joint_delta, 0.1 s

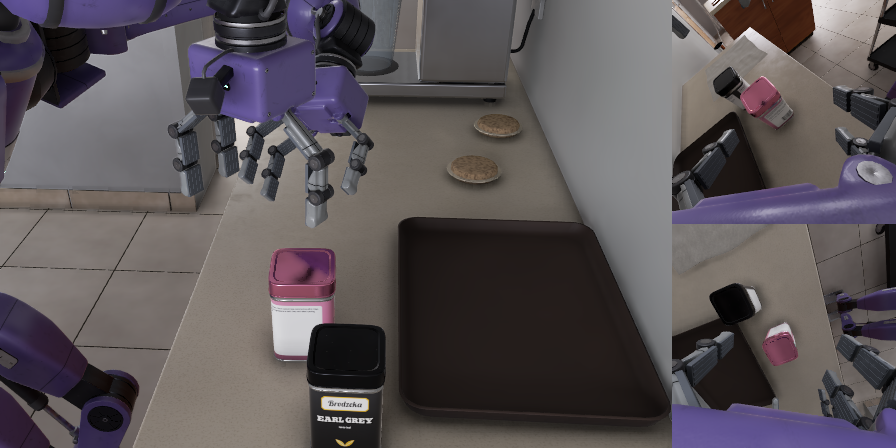R joints 16 136 27 105 131 -84 -21, 493 -274 235, 0 -1 -100, -82 57 0, 128. L joints 114 65 -74 107 -46 50 -69, 516 -94 149, -21 -76 -62, -88 42 -23, 128. Torso joints 377. Camera 592 -901 594, -3 85 -52, 100 4 0

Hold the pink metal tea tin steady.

R443503558492493507429500 L462502500519509421527500
